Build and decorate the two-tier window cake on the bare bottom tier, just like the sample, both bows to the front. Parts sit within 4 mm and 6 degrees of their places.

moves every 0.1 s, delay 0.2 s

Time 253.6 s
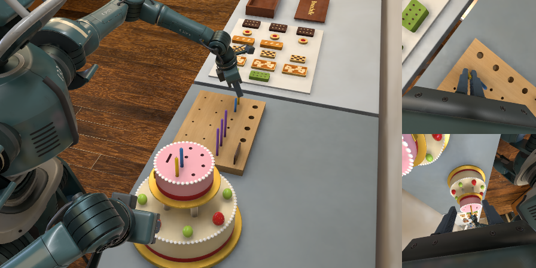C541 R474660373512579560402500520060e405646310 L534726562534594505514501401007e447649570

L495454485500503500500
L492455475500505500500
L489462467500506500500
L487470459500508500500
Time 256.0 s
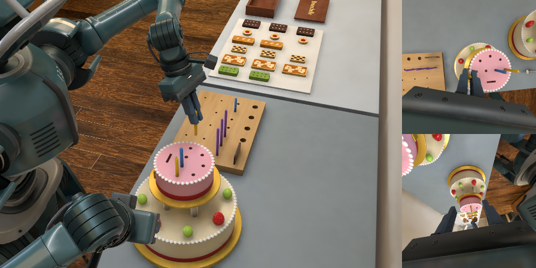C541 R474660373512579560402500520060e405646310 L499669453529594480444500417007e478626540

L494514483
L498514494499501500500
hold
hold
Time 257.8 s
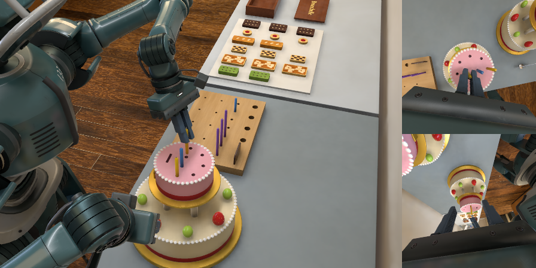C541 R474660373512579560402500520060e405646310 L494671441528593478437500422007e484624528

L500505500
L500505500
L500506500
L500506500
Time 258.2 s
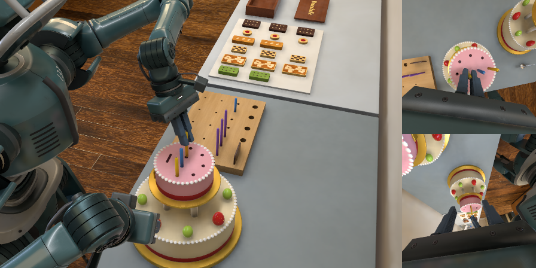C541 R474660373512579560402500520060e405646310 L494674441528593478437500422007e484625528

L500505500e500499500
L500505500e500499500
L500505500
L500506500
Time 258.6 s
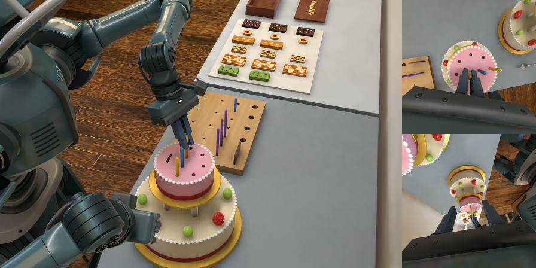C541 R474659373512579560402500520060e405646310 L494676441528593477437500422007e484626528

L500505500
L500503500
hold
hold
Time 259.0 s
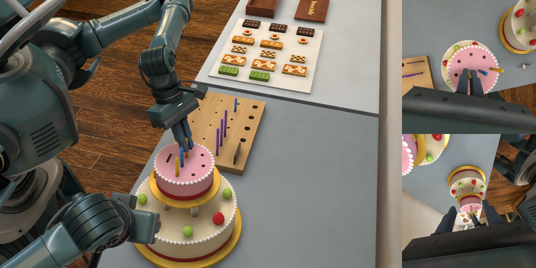C541 R474660373512579560402500520060e405646310 L494678441528593477437500422007e484627528

hold
hold
hold
hold
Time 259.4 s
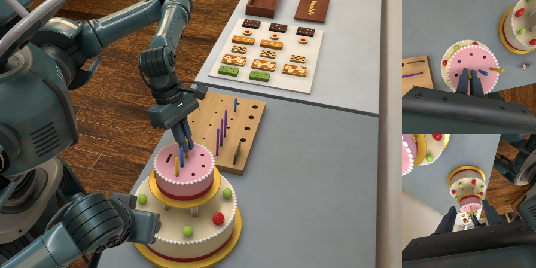C541 R474660373512579560402500520060e405646310 L494679441528593478437500422007e485627528

hold
L500500500500500500509
hold
hold
hold
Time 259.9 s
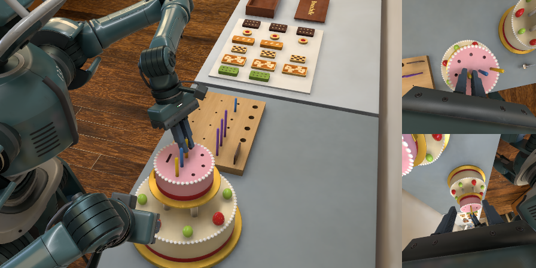C541 R474660373512579560402500520060e405646310 L494679441528593478437500422015e485627528

L500500500500500500506
L500494500
L500484500
L500471500
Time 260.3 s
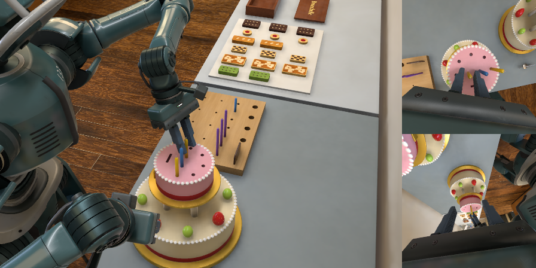C541 R474660373512579560402500520060e405646310 L494678441528593478437500422022e485627528

L500462500500500500504
L503467509500498500500
L508482524500495500500
L514499537500492500500e486505531
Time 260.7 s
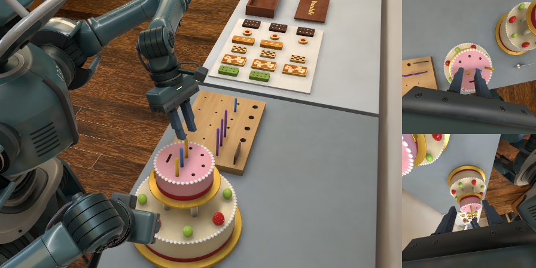C541 R474660373512579560402500520060e405646310 L494665442528593477437500422026e483622528

L516513544500491500500e483512537
L517520547501491500500e481517539
L517523547501491500500
L517523547500490501500
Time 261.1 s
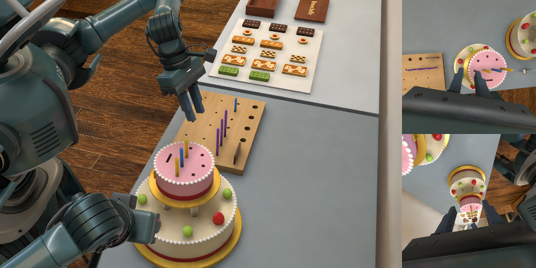C541 R474660373512579560402500520060e405646310 L500666458530593481447500415026e477624540

L517522547500490501500
L516522547501490500500
L516522547501490500500
L517522547500490500500
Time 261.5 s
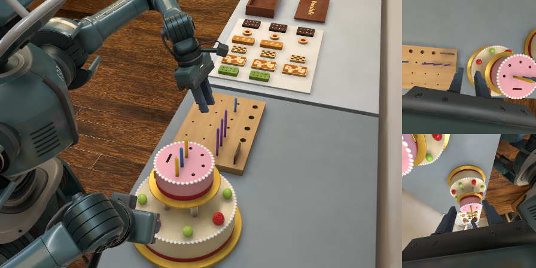C541 R474660373512579560402500520060e405646310 L507676478532594485459499409026e468633555

L517523547500490500500
L516523546501490500500
L516522547501490500500
L516521547500491500500
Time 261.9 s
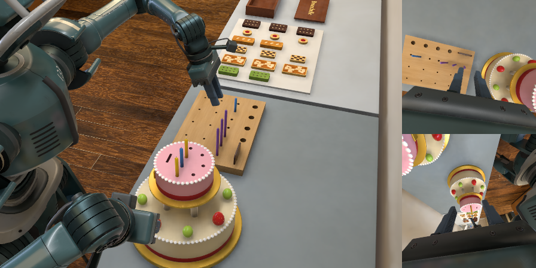C541 R474660373512579560402500520060e405646310 L514686498533594490473499404026e456641565

L516522547500490500500
L516522547500490500500
L517522546501490500500
L516522546501490500500
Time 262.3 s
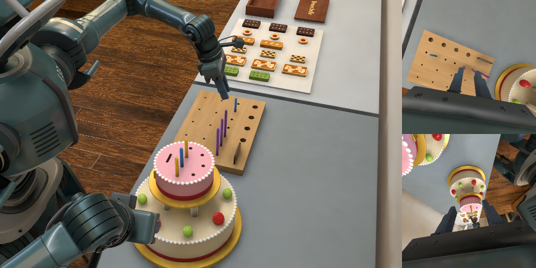C541 R474660373512579560402500520060e405646310 L520696519534594495488499401026e447645570

L516522546500491500500
L516523547500491500500
L515524545501490500500
L512525534501493499500
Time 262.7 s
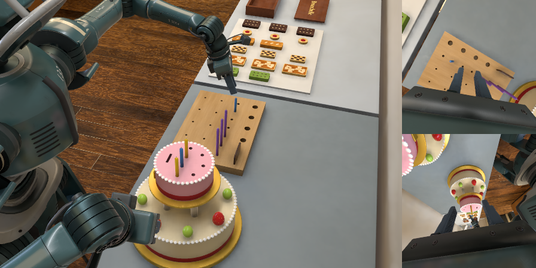C541 R474660373512579560402500520060e405646310 L527705539534594500502500400026e443647572

L507526518500496499500
L502520507
L500509502
hold
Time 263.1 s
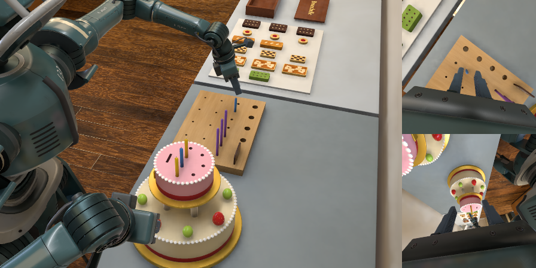C541 R474660373512579560402500520060e405646310 L531716551534594504511500401026e443649572

L500500499
hold
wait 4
L500501500
L500507500
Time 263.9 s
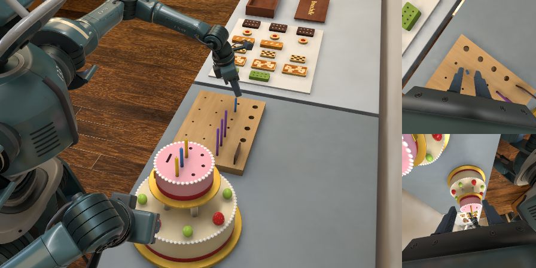C541 R474660373512579560402500520060e405646310 L531717551534594504511500401026e443649572

L499515500
L499523500
L500527500
L500523500
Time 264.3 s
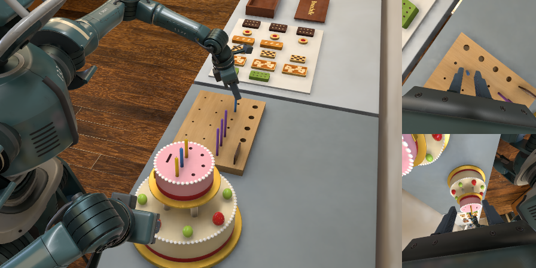C541 R474660373512579560402500520060e405646310 L531722551534594504511500401026e444650571

L500516500
L499508499
hold
L500500500
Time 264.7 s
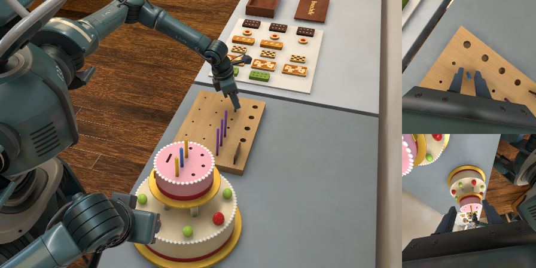C541 R474660373512579560402500520060e405646310 L531730551534594504511500401026e446651570

L500500500500500500481
L500500500
hold
hold
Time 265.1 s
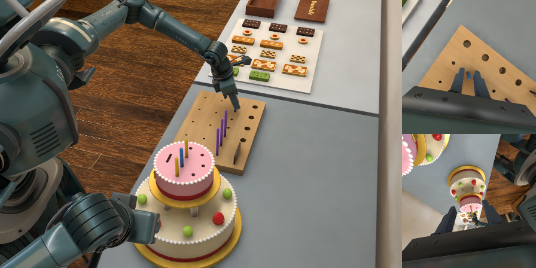C541 R474660373512579560402500520060e405646310 L531731551534594504511500401018e446651570

hold
L500500500500500500497
hold
hold
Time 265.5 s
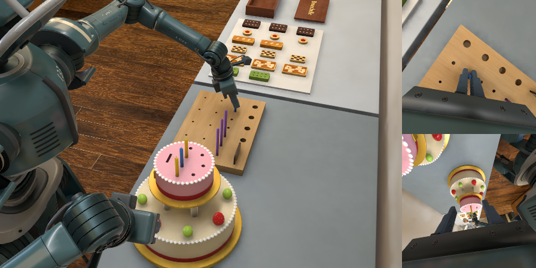C541 R474660373512579560402500520060e405646310 L531731551534594504511500401007e446651570

L500491500
L500481500
L500471500
L500464498
L497457491500502500500
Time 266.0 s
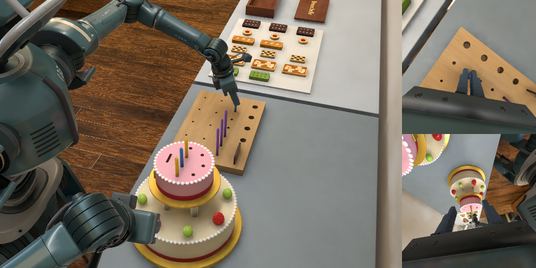C541 R474660373512579560402500520060e405646310 L531727551534594504511500401007e445651571

L494452483500504500500
L491454474500506500500
L489460465500507500500
L486469458500509500500
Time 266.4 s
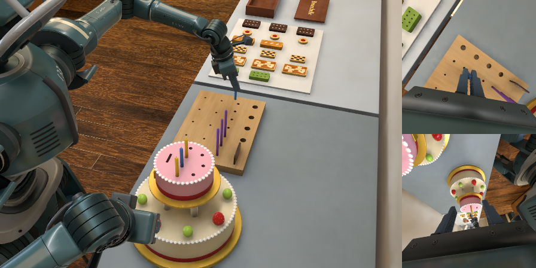C541 R474660373512579560402500520060e405646310 L530709547535594503508500400007e442649572

L484476452500510500500
L483480450500510500500
L483482449500511501500
L483483450500511501500e518492491
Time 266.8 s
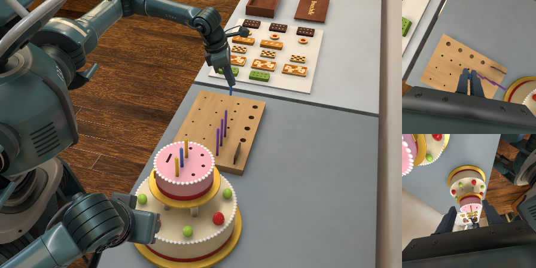C541 R474660373512579560402500520060e405646310 L524694530535594499495500400007e443647572

L483482449500511500500e521490489
L482482449500510500500e524491487
L482482450500510500500e526491484
L483482450499511500500e526489483
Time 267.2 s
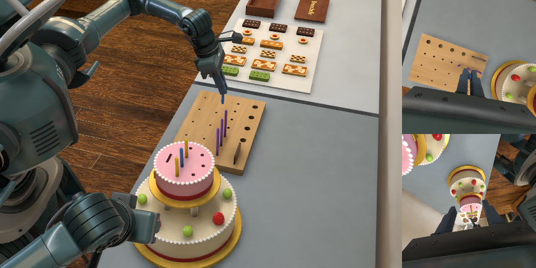C541 R474660373512579560402500520060e405646310 L517686508534594493479501402007e451644568

L483482449499511500500
L482482449500511500500
L482482449500511500500
L482482449500511500500
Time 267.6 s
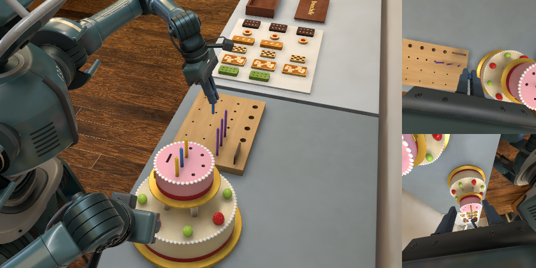C541 R474659373512579560402500520060e405646310 L509679487533594488465501407007e462640561

L482482450499511500500e526481465
L482482450499511500500
L483485453500510500500
L488500465500507501500
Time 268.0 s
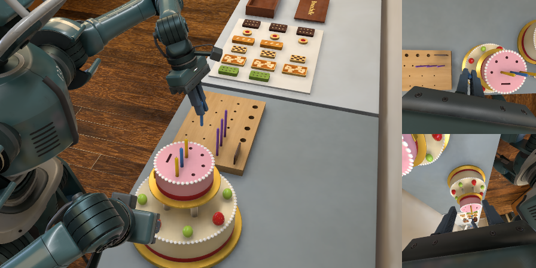C541 R474660373512579560402500520060e405646310 L502671465531594483450501414007e475633547

L494514480499504500500
L497514493499502500500
hold
L500500500
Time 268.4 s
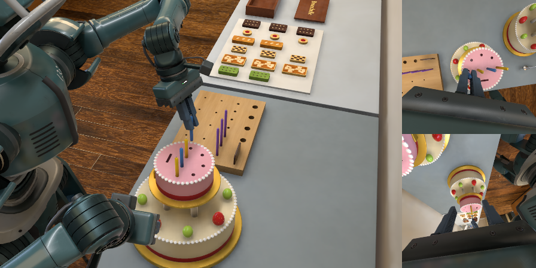C541 R474660372512579560402500520060e405646310 L497670449529594480441501420007e483630534

hold
hold
hold
hold
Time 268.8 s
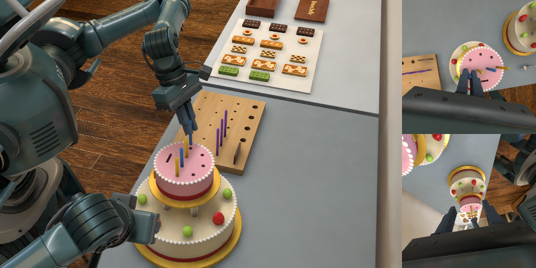C541 R474660373512579560402500520060e405646310 L496671449529594479440501420007e483630534

hold
L500501500
L500504501
L500506501
L500506500
L500505500
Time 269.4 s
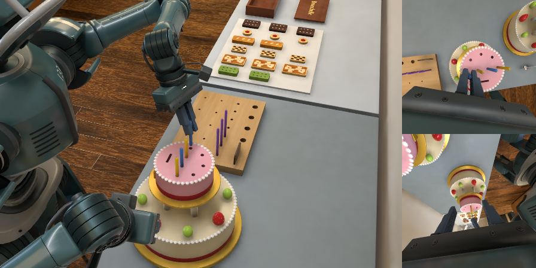C541 R474660373512579560402500520060e405646310 L497672449529593479440501420007e483631534

L500505500
L500506500
L500506500
L500505500
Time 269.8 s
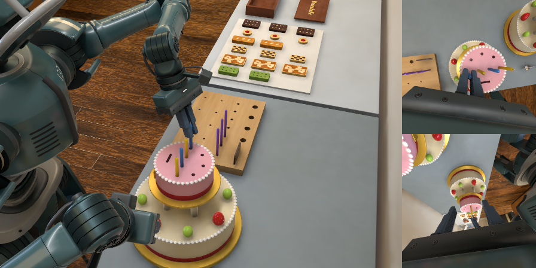C541 R474660373512579560402500520060e405646310 L497675449529594479440500420007e483632535

L500505500
L500505500
L500506500
L500505500
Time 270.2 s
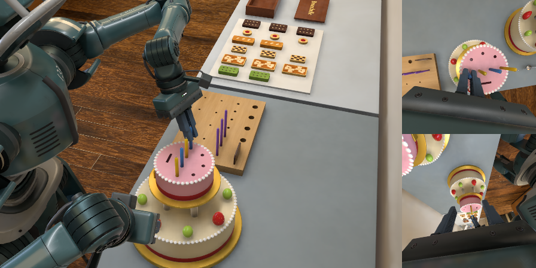C541 R474660373512579560402500520060e405646310 L497677449529594479440501420007e483633535

L500503500
hold
hold
hold
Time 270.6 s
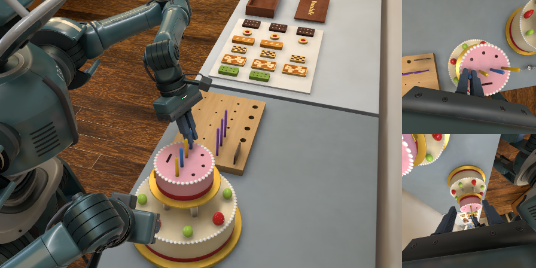C541 R474660373512579560402500520060e405646310 L497679449529594479440501420007e483634535

hold
hold
hold
hold
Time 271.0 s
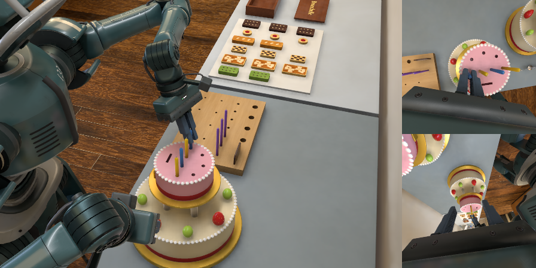C541 R474660373512579560402500520060e405646310 L497679449529594479440500420007e483634535

hold
hold
hold
L500500500500500500509
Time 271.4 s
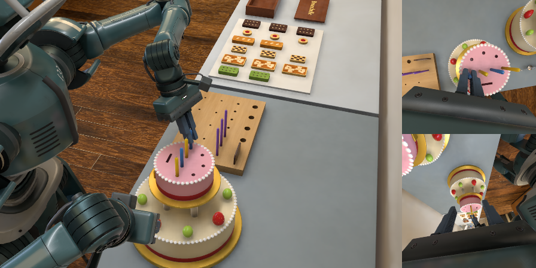C541 R474660373512579560402500520060e405646310 L497679449529594479440500420007e483634535

hold
hold
hold
L500496500500500500506
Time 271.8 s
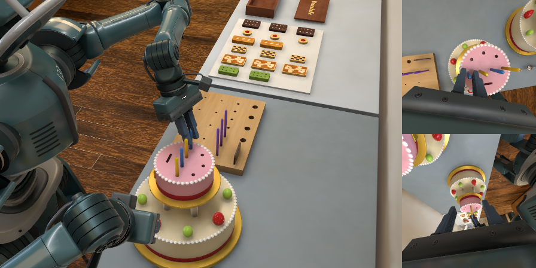C541 R474660373512579560402500520060e405646310 L497679449529594479440500420016e483634535

L500486500
L500475500
L500466500e496481498
L502468506501498501504
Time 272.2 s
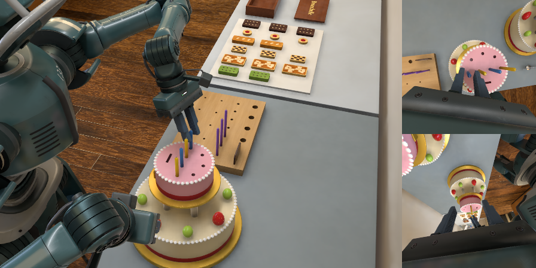C541 R474660373512579560402500520060e405646310 L497675449529593479440500420022e483633535

L506481517501495502500
L511500528501492504500
L514518536502489505500
L515530539502487505500
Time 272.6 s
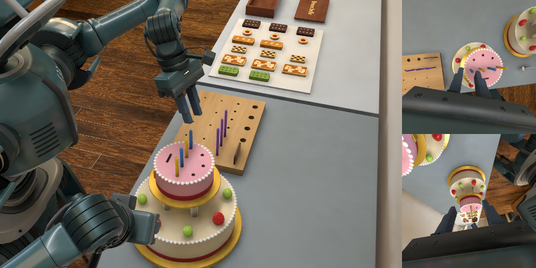C541 R474660372512579560402500520060e405646310 L498664454528594481444500417026e481627536

L515533539502487505500
L515533539502488505500
L515533538503488505500
L515533538503488505500
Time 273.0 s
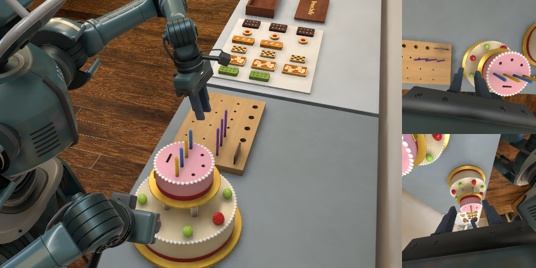C541 R474660373512579560402500520060e405646310 L504676470523597488460498408026e475635547

L515532538502488505500e485512517
L514532538502488505500e485510516
L514533537502488505500e488511512
L511533530502491504500e490510510
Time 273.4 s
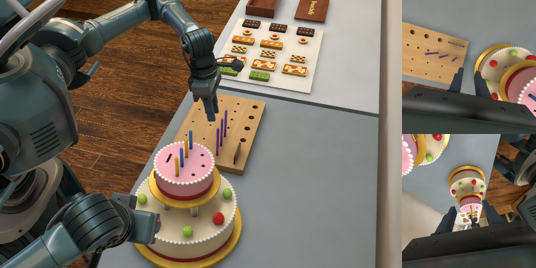C541 R474660373512579560402500520060e405646310 L510691487516599495477499403026e469641555

L506530517501495502500
L502522506
L501511501
hold
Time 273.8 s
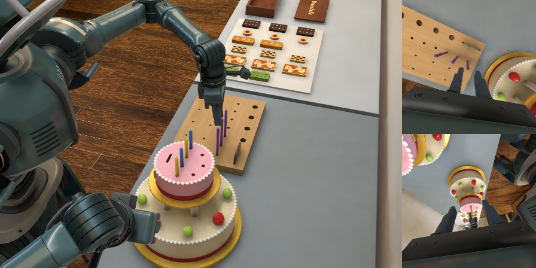C541 R474660373512579560402500520060e405646310 L514704497512599498488500401026e465646559

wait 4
L500500499
hold
hold
hold
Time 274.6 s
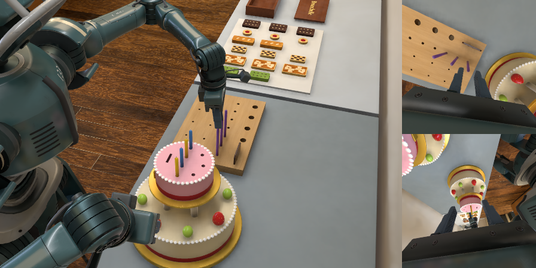C541 R474660373512579560402500520060e405646310 L514706497512599498488500401026e465647559

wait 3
L499508500
L498518500
L498529501
L499534500
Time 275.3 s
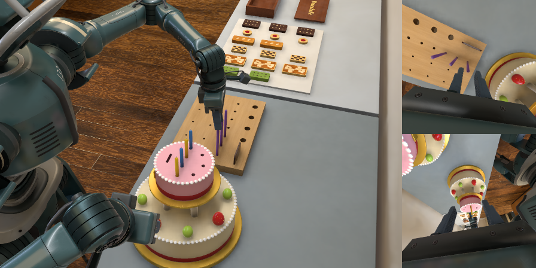C541 R474660373512579560402500520060e405646310 L514708497512599499488500401026e465647559

L500529500
L500520500
L500510500
hold
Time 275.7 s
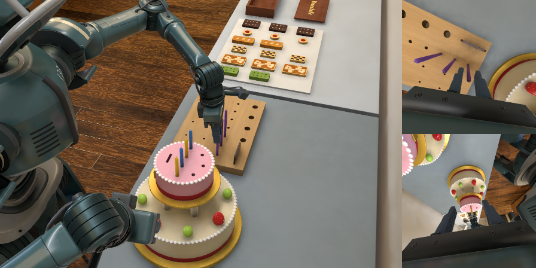C541 R474660373512579560402500520060e405646310 L514720497512599499488500401026e466651558

hold
L500499500500500500481
hold
hold
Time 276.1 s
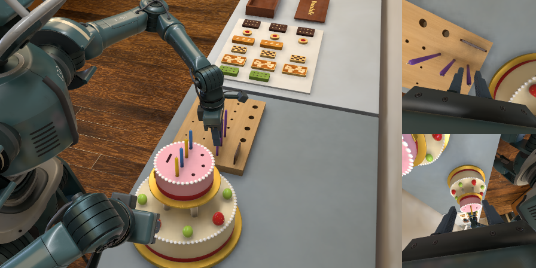C541 R474660373512579560402500520060e405646310 L514722497512599499488500401026e466652558

hold
hold
L500500500500500500497
hold
hold
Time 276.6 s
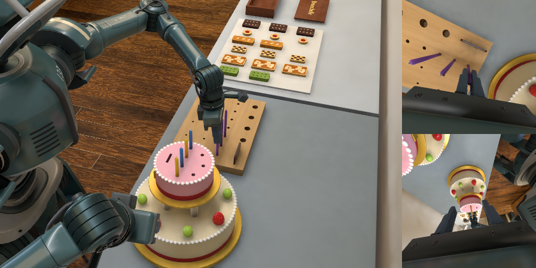C541 R474660373512579560402500520060e405646310 L514722497512599499488500401008e466652558

L500492500
L500482500
L500474499
L499468499
Re500500501 L499459497e500485500
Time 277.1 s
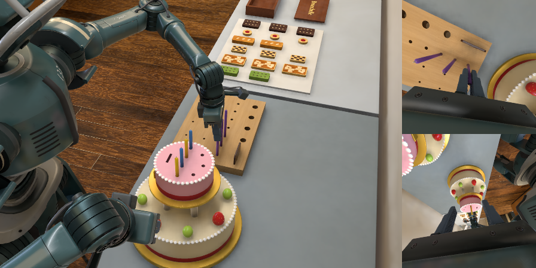C541 R474660373512579560402500520060e405646310 L514718497512599499488500401007e465651559

L499452494500501500500e502483498
L498450489e505483495
L496451484500502500500
L495453479501503500500
